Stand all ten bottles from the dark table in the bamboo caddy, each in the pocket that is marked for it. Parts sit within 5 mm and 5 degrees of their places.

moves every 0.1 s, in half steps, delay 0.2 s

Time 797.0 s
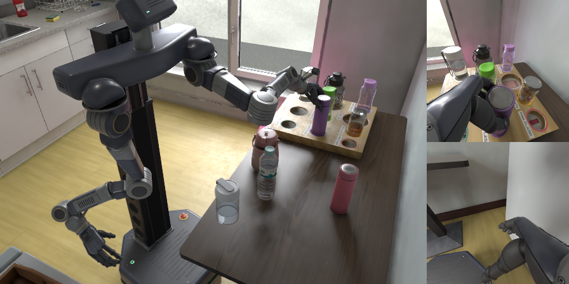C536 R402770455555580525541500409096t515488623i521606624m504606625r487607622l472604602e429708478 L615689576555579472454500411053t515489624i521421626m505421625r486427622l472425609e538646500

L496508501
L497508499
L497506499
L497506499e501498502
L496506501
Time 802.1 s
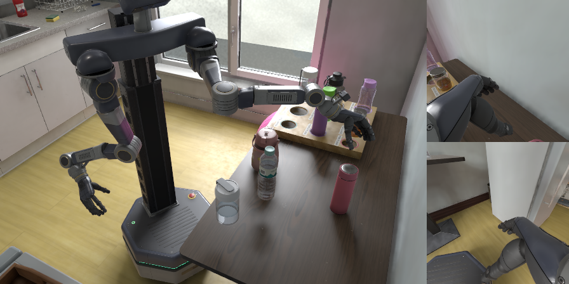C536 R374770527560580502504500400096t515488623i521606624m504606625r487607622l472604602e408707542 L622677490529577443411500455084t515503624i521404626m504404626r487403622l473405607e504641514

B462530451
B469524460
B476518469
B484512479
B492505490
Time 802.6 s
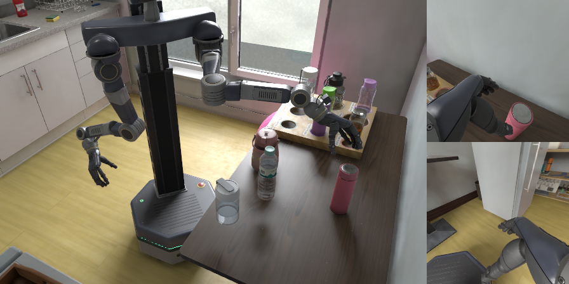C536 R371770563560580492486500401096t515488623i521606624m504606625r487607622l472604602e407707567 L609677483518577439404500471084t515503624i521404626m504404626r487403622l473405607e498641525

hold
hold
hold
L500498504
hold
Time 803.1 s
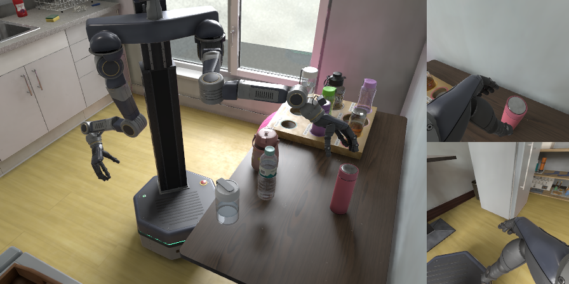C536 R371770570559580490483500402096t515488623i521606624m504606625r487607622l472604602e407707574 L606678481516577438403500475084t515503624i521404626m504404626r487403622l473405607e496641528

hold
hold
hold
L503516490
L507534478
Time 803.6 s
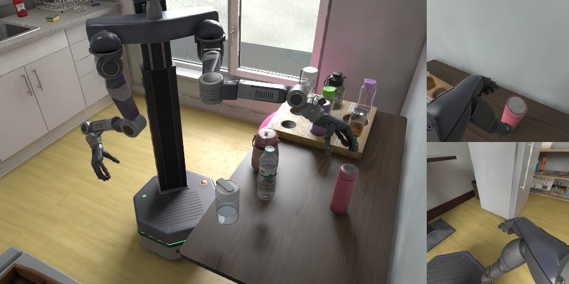C536 R371770570559580489483500402096t515488623i521606624m504606625r487607622l472604602e407707574 L606678481516577438403500475084t515503624i521404626m504404626r487403622l473405607e496641528

L511548466
L513556459499500498500
L511552462
L508540469t500496500i500503500m500504500r500504500l500505502
L505526479t500488500i500511500m500511500r500512500l500513502
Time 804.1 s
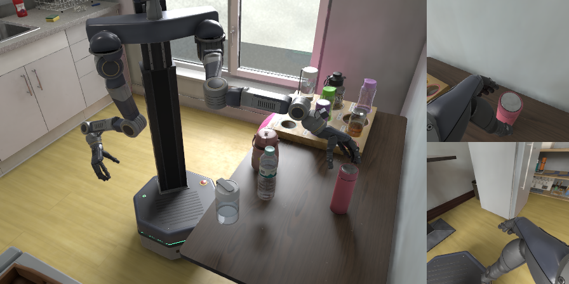C536 R371770570559580490483500402096t515488623i521606624m504606625r487607622l472604602e407707574 L608688474516577438403500475084t515503624i521404626m504404626r487403622l473405607e501648529

L501516487m500512500r500512500
L500506494t499489500i500510500m500512500r500512500l500512500
L500502500t499490500i500510500m500512500r500512500l500511500
Lt500490500i500511500m500512500r500512500l500512500
Lt500502500i500504500m500499500r500505500l500505500
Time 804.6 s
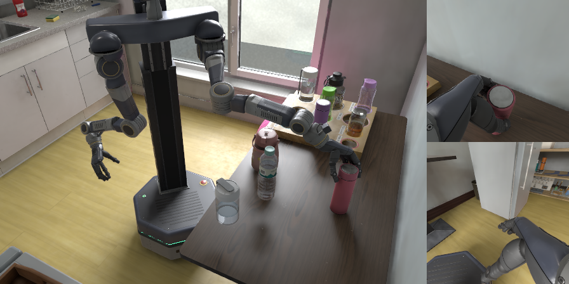C536 R371770570559580490483500402096t515488623i521606624m504606625r487607622l472604602e407707574 L609695468516577438403500475061t515491625i521415626m504416626r487415622l473419609e506652531

Lt500496500i500500499m500501499r500501500l500496500
Lt500486498i499503499m500502498
Lt501477497i499508499m500506498
Lt501478497i499510499m501507499
Lt501478497i500513499m501511499r500503499l500502500
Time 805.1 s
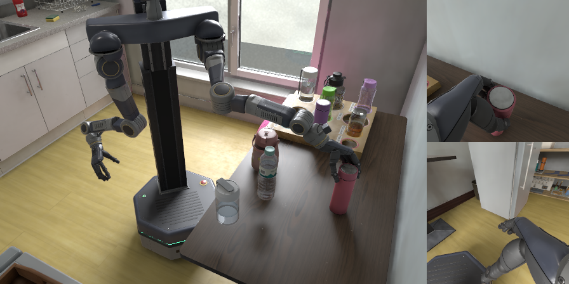C536 R371770570559580490483500402096t515488623i521606624m504606625r487607622l472604602e407707574 L609695468516577438403500475055t515489625i521420625m504419625r487425622l472424609e506653531

Li500514498
Lm500511498
Li499512498m500510498
hold
hold
hold
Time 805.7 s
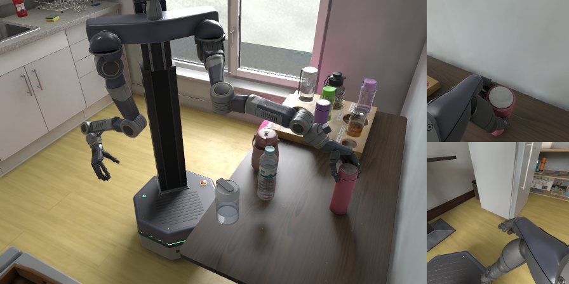C536 R371770570559580490483500402096t515488623i521606624m504606625r487607622l472604602e407707574 L609695468516577438403500475053t515488625i521421625m504420626r487426621l472425609e506653531

L501498502
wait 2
Lt500477496
hold
L499488503
L499472503e498478494
L502450512
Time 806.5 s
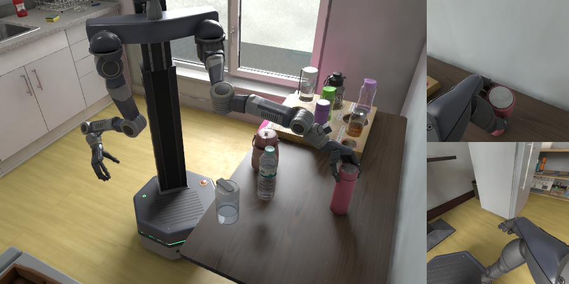C536 R371770570559580490483500402096t515488623i521606624m504606625r487607622l472604602e407707574 L609695468516577438403500475053t515488625i521421625m504420626r487426621l472425609e506652531

L508430527
L516430549498490501500
L522442571498476501500
L526458582500466500500
L526470580500462500500e497500499
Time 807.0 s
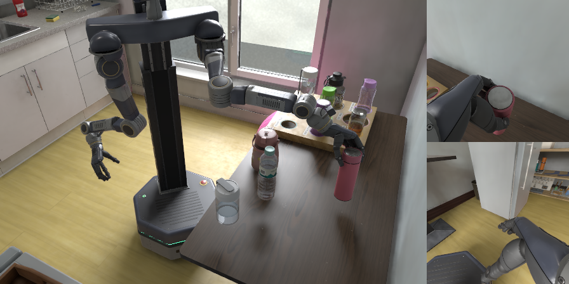C536 R371770570559580490483500402096t515488623i521606624m504606625r487607622l472604602e406707574 L612681476519576439405500469053t515488624i521421625m503420626r487426621l472425609e505645529

L526478576500462500500
L525480572500462500500
L525484572501462502500
L522488571501462502500
L521490569502462499500
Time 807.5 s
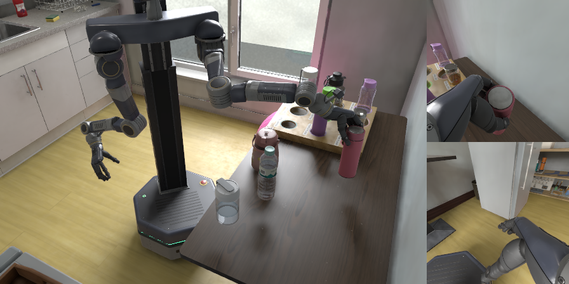C536 R371770570559580490483500402096t515488623i521606624m504606625r487607622l472604602e407708574 L620674496539577449421499438053t515488624i521421625m503420626r487426621l472425609e504646529

L523490566502464499500e526504505
L523490566500464500500e532498505
L523490566500462500500e537498508
L523492568501462502500
L525492567501462502500
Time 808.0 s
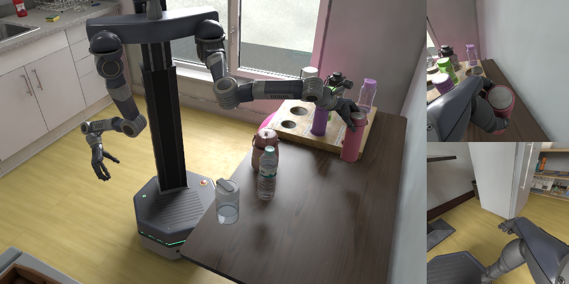C536 R371770570559580490483500402096t515488623i521606624m504606625r487607622l472604602e407707574 L628672515554577466448500415053t515488624i521421625m503420626r487426621l472425609e510647531

L526494569500464500500
L526498569500464500500
L527502573500462500500
L529504577500462500500
L530512576501468502500e559492532
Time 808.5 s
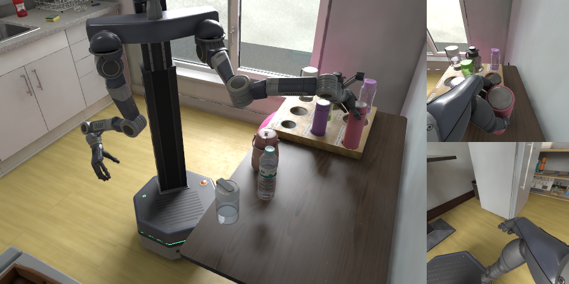C536 R371770570559580490483500402096t515488623i521606624m504606625r487607622l472604602e406707574 L636672535562578488481500402053t515488624i521421625m503420626r487426621l472425609e523647535

L530524570501478502500e549496529
L524534553500486500500
L510538528
L502528510
hold
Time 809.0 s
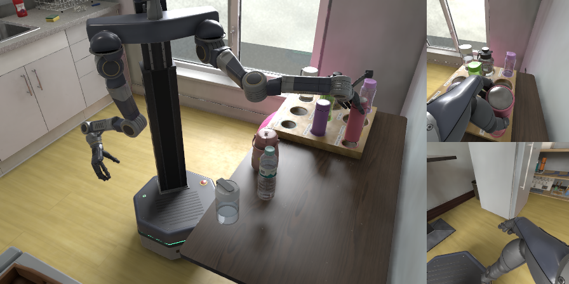C536 R371770570559580489483500402096t515488623i521606624m504606625r487607622l472604602e407707574 L644679552562578502504500400053t515488624i521421625m503420626r487426621l472425609e537647542

L496498501
hold
hold
hold
hold
L496496500
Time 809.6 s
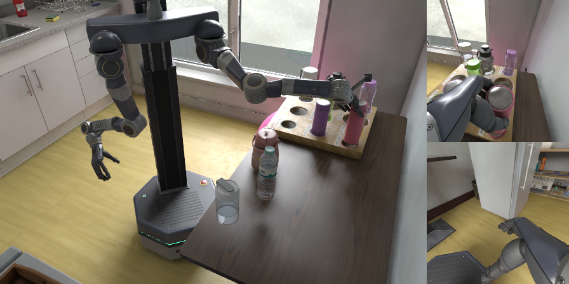C536 R371770570559580490483500402096t515488623i521606624m504606625r487607622l472604602e407707574 L644682553562578502504500400053t515488624i521421625m503420626r487426621l472425609e537649543

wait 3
L496498501
L494502502
L494506502
L496508501499500503500
L499508503
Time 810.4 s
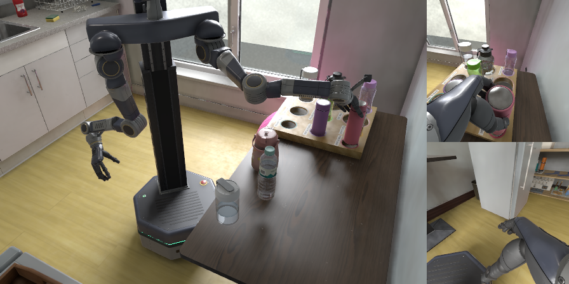C536 R371770570559580490483500402096t515488623i521606624m504606625r487607622l472604602e407707574 L644682553562578502504500400053t515488624i521421625m503420626r487426621l472425609e537650543

L499506503
L499508503
L496508501
L496506501
L496506501
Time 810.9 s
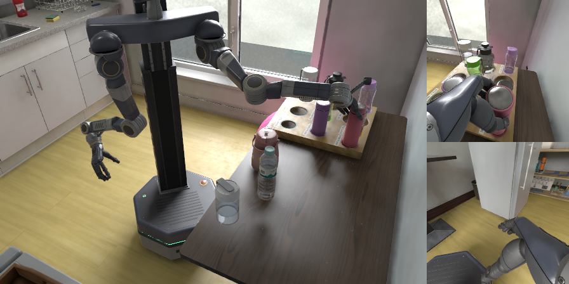C536 R371770570559580490483500402096t515488623i521606624m504606625r487607622l472604602e407707574 L644685553561579502503500400053t515488624i521421625m503420626r487426621l472425609e537651544

L497508503
L497508503
L498506501
L498506501
L496508501
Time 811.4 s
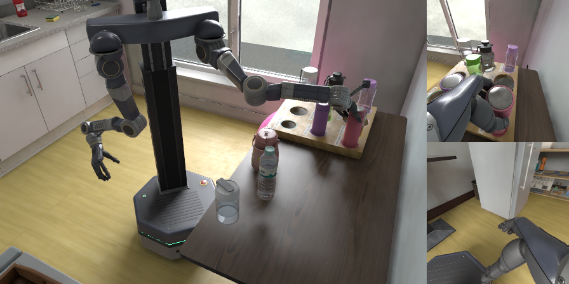C536 R371770570559580490483500402096t515488623i521606624m504606625r487607622l472604602e407707574 L644689553561579502504500400053t515488624i521421625m503420626r487426621l472425609e537653544

L496508501
L496508501
L498508501
L498508501
L497506503
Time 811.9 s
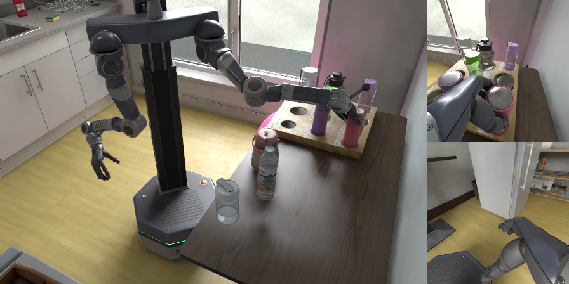C536 R371770570559580490483500402096t515488623i521606624m504606625r487607622l472604602e407707574 L644691553561579502504500400053t515488624i521421625m503420626r487426621l472425609e537654545

L496504501500500500500
hold
hold
hold
Lt500482497i500509499m500507498r500501501
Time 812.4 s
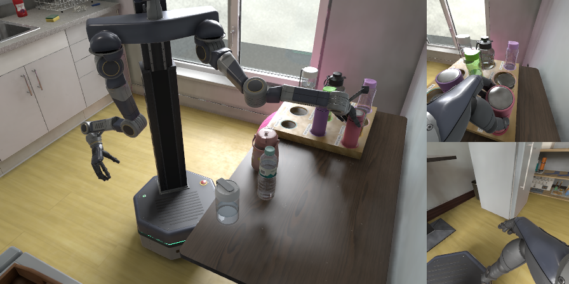C536 R371770570559580490483500402096t515488623i521606624m504606625r487607622l472604602e407707574 L644694553561579502504500400053t515488624i521421625m503420626r487426621l472425609e538655545

L496496501t500494500i500503500m500502500r500501500
L494494502t500501500i500499500m500499500r500499500l500499500
L492492501t500502500i500498500m500498500r500498499l500497500
L487484500t500503500i500496500m500497500r500496500l500496500e487492488
L479474501t500504500i500496500m500496500r500495500l500495500
L467460497t500510500i500488500m500489500r500484501l500483498
L458448490t501510500i500488500m501488500r500483500l500483497
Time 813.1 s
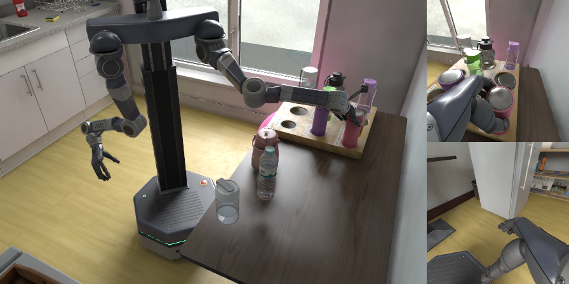C536 R371770570559580490483500402096t515488623i521606624m504606625r487607622l472604602e407708574 L642692553561579502504500400058t514491624i521418625m503418626r487424621l472423610e536654544

L451434471i500491500l500487497
L447428456500502500500
L444430446500506500500t500509499i500495500m500491499r500490500l500492496e453470471
L439440446503512501500t500510499i500489499m500489500l500492496e440474471
L423458460501520504500r501493500l500492496e415494472
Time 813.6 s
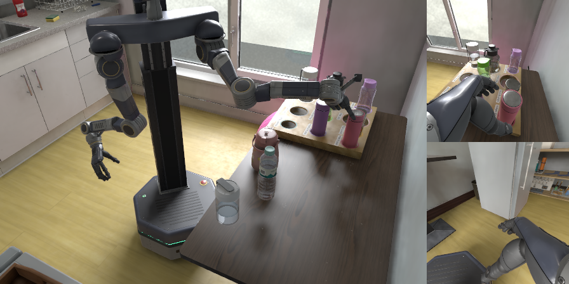C536 R371770570559580490483500402096t515488623i521606624m504606625r487607622l472604602e407708574 L631677547561579501503499400082t515502624i521405625m504405626r487405621l472405607e525651536

L409476478501526504500m500495500r501495500e393512476
L401490492501532504500r500496500e381520485
L399500499501534504500e379522496
L403506502503534503500e383522507
L406510501503534503500e389516516
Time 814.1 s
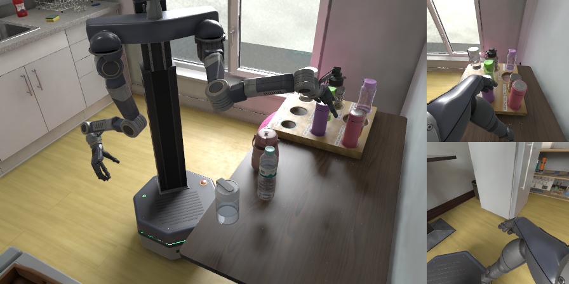C536 R371770570559580490483500402096t515488623i521606624m504606625r487607622l472604602e407707574 L609668537558581490482500402096t515512623i521394624m504394626r488394621l472396602e500650530

L407514503502534506500e391512523
L406514505502536506500e397512532
L404516506504536505500e398512542
L402518507504534505500e402512552
L400520507502532506500e405512561
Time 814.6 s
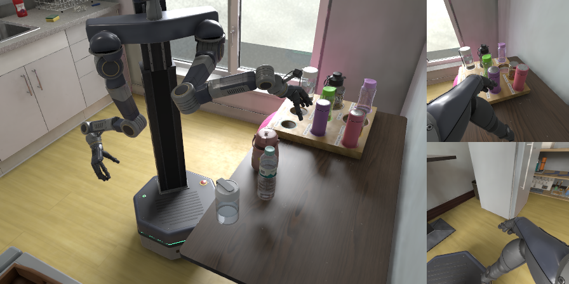C536 R371770570559580490483500402096t515488623i521606624m504606625r487607622l472604602e407708574 L583671536549583473450501413096t515512623i521394624m504394626r487393621l472396602e470654535

L400522507502530506500e409514572
L402520507502528506500e415512581
L408518506502522506500e426514583
L427516506501514504500e446512572
L450512504501508502500
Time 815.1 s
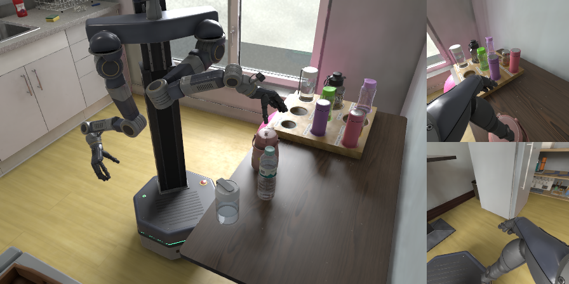C536 R371770570560580490483500402096t515488623i521606624m504606625r487607622l472604602e407707574 L552677537534586461425500434096t515512623i521394624m504393626r487393621l472396602e440659559

L475506503
L494502502
hold
hold
hold
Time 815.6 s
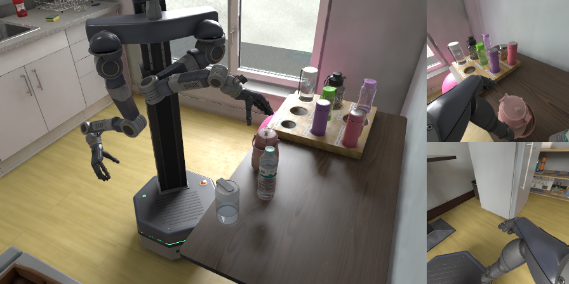C536 R371770570560580490483500402096t515488623i521606624m504606625r487607622l472604602e407708574 L543679538532586460422500438096t515512623i521394624m504393626r487393621l472396602e435661566

hold
L503500501
L503502501
hold
hold
hold
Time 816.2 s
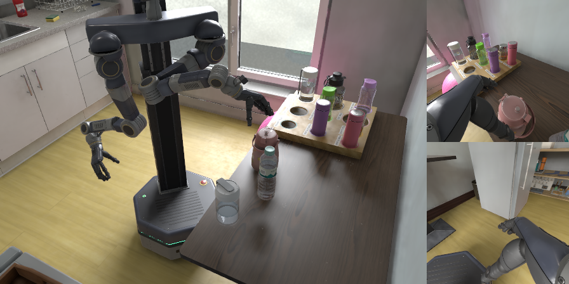C536 R371770570560580490483500402096t515488623i521606624m504606625r487607622l472604602e407708574 L543680538531586460422500438096t515512623i521394624m504393626r487393621l472396602e435661566

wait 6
L509516495
L517536487
L523554481
L523560475
L519554478e517518494
L517544483t500492501i500508501m500504499r500505500l500503502
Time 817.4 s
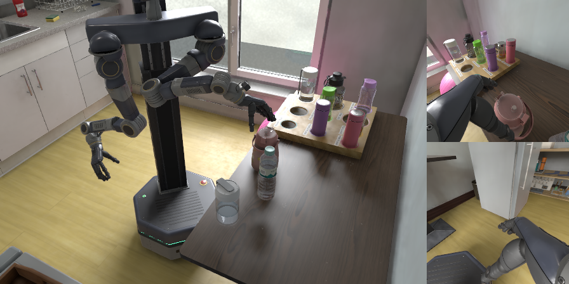C536 R371770570560580490483500402096t515488623i521606624m504606625r487607622l472604602e407708574 L546687535531586460422500438096t515512623i521394624m504393626r487393621l472396602e438664565

L512532487500500500500t500484501i500516501m500512499r500513500l500509505
L508520493t500485501i500515501m500512500
L504508499i500512500m500513500r500512500l500509504
Lt500497501i500502501m500501501l500507503
Lt499484501i499509501m500504500l500504502
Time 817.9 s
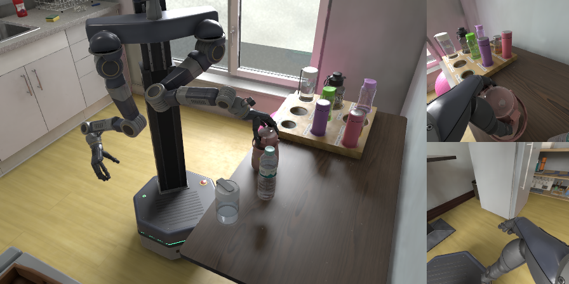C536 R371770570560580490483500402096t515488623i521606624m504606625r487607622l472604602e407707574 L550697530532586460422500438083t515502624i521405625m504403625r487404621l472403606e441669564

Lt500470499i499515501m500506500r500503500
Lt501460497i499520500m500509500r500504500
Lt501461497m500509500
Lm500510500r501505500
Lt500462497
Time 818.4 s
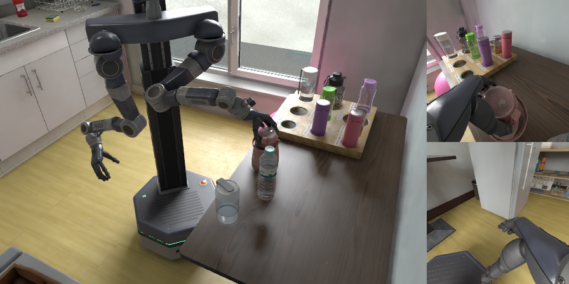C536 R371770570560580490483500402096t515488623i521606624m504606625r487607622l472604602e407707574 L550698530532586460422500438081t516501624i521406625m504404625r487409621l472410609e441669564

hold
hold
L503484501
L503464503
L514434510
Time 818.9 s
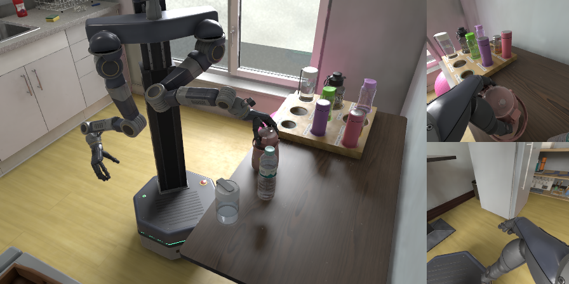C536 R371770570560580490483500402096t515488623i521606624m504606625r487607622l472604602e407707574 L550698530532586460422500438081t516501624i521406625m504404625r487409621l472410609e441669564

L527412522e515454449
L544406533500498500500e531444433
L556412541500496500500e546444428
L564418545500494500500e558442427
L567420548499492498500e567442433
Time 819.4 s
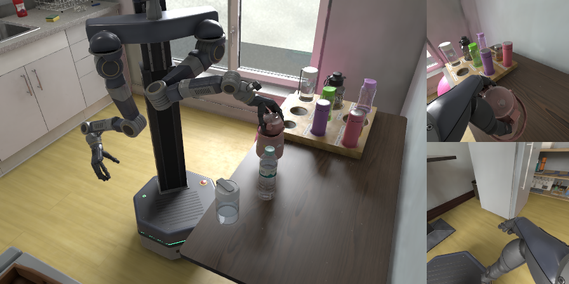C536 R371770570560580490483500402096t515488623i521606624m504606625r487607622l472604602e407707574 L556681533531587461422500437081t514501624i521406625m504404625r487409621l472410609e445660553

L569424547499490498500e573440439
L569426549499490498500e582442446
L569428549499490498500e586440455
L570432551500488500500e591438464
L573436552500488500500e595444473
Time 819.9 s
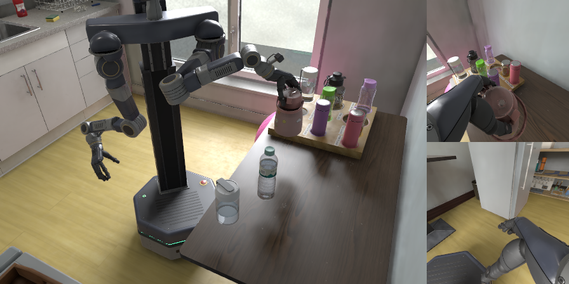C536 R371770570560580490483500402096t515488623i521606624m504606625r487607622l472604602e407708574 L575660545534586463427500432081t514501624i521406625m504404625r487409621l472410609e465643535

L576440555499488498500e598450483
L577446557499488498500e597452492
L577452559499486498500e596454500
L582456559499486498500e599462508
L584464560499486498500e599474514
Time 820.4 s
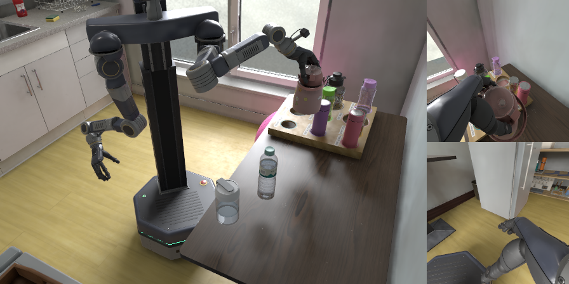C536 R371770570560580490483500402096t515488623i521606624m504606625r487607622l472604602e407708574 L596644560538587467435500424081t514501624i521406625m504404625r487409621l472410609e491628528

L585474562499486498500e598476523
L585480562499486498500e594482529
L585486562499486498500e594490535
L585490562499486498500e593494542
L586496564499486498500e588498548
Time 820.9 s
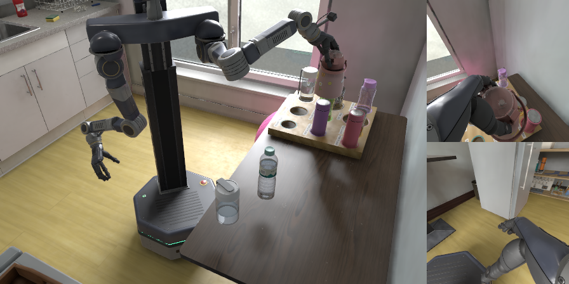C536 R371770570559580490483500402096t515488623i521606624m504606625r487607622l472604602e407708574 L620636576542586473445500416081t514501624i521406625m504404625r487409621l472410609e518620533

L586502564499488498500e584504554
L583512563500488500500e580508560
L581524557499488498500t503463497e574516562
L576544542499488498500e561530554
L570564527501490497500e552540549
